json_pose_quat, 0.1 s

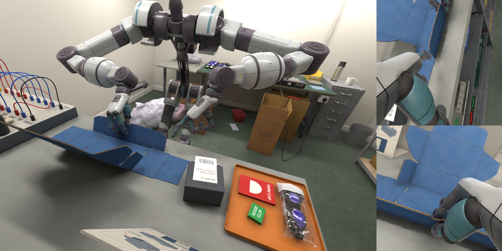R 585 -19 46, 13 26 -96, 99 -4 12, 0, tips 23 46 153, 35 62 154, 6 66 153. L 485 308 77, -1 27 -96, -69 69 20, 70, tips 24 -26 133, 38 -177 120, 8 -55 93. Base. Camera 1109 436 491, -82 -25 -51, -34 94 9
{"right": {"position": [0.585, -0.019, 0.046], "rotation": [0.050, -0.709, -0.689, -0.140], "gripper": 0.000, "thumb": [0.023, 0.046, 0.153], "index": [0.035, 0.062, 0.154], "middle": [0.006, 0.066, 0.153]}, "left": {"position": [0.485, 0.308, 0.077], "rotation": [0.044, -0.370, 0.919, 0.128], "gripper": 0.070, "thumb": [0.024, -0.026, 0.133], "index": [0.038, -0.177, 0.120], "middle": [0.008, -0.055, 0.093]}, "base": [0.000, 0.000, 0.000]}

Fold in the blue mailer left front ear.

{"right": {"position": [0.587, -0.019, 0.034], "rotation": [0.051, -0.710, -0.689, -0.134], "thumb": [0.025, 0.075, 0.141], "index": [0.029, 0.045, 0.146], "middle": [0.007, 0.059, 0.150]}, "left": {"position": [0.478, 0.293, 0.056], "rotation": [0.044, -0.359, 0.919, 0.158], "thumb": [0.024, -0.025, 0.133], "middle": [0.008, -0.054, 0.094]}}
